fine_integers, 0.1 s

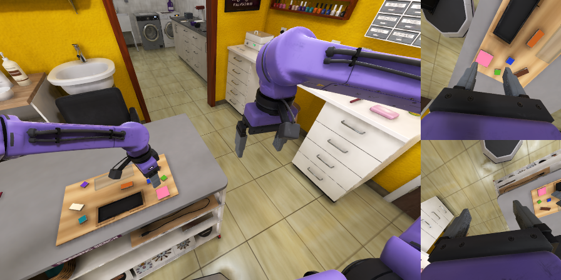R 378 -193 324, 0 0 -100, 0 100 0, 94. L 490 129 112, -1 0 -100, 83 56 0, 57. Base. Camera 130 -16 624, 70 -14 -70, -20 -98 0
37793,-19299,32387,1,31402,11,9400,48963,12950,11215,-14734,-27650,2,5691,0,0,0

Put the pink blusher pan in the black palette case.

37773,-19311,32378,-1,31405,11,9400,47894,11225,5803,-18265,-25557,-54,5691,7,0,4
